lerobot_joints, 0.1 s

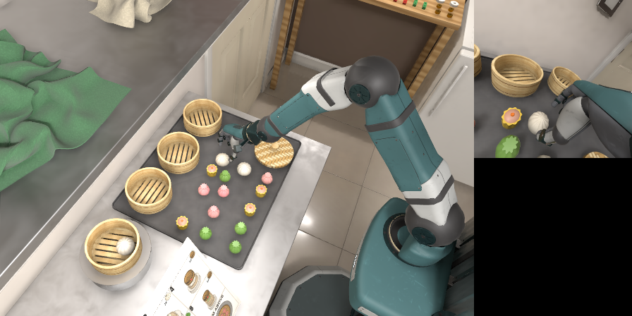R joints 12 41 112 -13 23, 629 -97 60, 14 21 -97, 86 -51 1, 37, tips 15 11 125, 15 83 126, 6 44 74. Torso joints 691. Base. Camera 300 545 1016, 24 -54 -81, -87 -49 7
{"j1.pos": 12.4, "j2.pos": 41.2, "j3.pos": 111.9, "j4.pos": -13.0, "j5.pos": 22.9, "grip.pos": 38, "thumb_x.pos": 15.0, "thumb_y.pos": 11.5, "thumb_z.pos": 124.6, "index_x.pos": 15.1, "index_y.pos": 82.6, "index_z.pos": 125.5, "middle_x.pos": 6.1, "middle_y.pos": 43.6, "middle_z.pos": 74.0, "t1.pos": 691.0, "forward.pos": 0.0, "left.pos": 0.0, "turn_left.pos": 0.0}

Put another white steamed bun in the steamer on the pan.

{"j1.pos": 12.0, "j2.pos": 43.1, "j3.pos": 111.0, "j4.pos": -14.1, "j5.pos": 22.8, "grip.pos": 39, "thumb_x.pos": 15.1, "thumb_y.pos": 11.0, "thumb_z.pos": 124.6, "index_x.pos": 15.1, "index_y.pos": 82.9, "index_z.pos": 125.6, "middle_x.pos": 6.1, "middle_y.pos": 43.6, "middle_z.pos": 73.6, "t1.pos": 690.9, "forward.pos": 0.2, "left.pos": 0.0, "turn_left.pos": 0.0}
